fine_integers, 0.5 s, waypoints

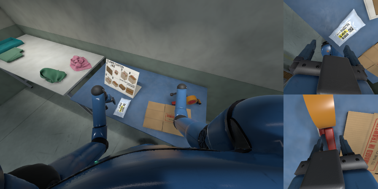R 489 -510 64, -6 -32 -95, -99 15 1, 57. L 529 182 191, 12 0 -99, 0 -100 0, 94. Base. Head -12 56. Camera 100 -15 895, 55 -12 -83, -21 -98 0
48884,-51027,6416,18680,-21765,2939,5659,52878,18151,19086,31322,2,1961,9400,0,0,0,-2092,9787

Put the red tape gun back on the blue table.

48806,-51354,5006,18673,-21775,2931,5659,52879,18150,19097,31320,2,1963,9400,31,1,1,-2086,9785
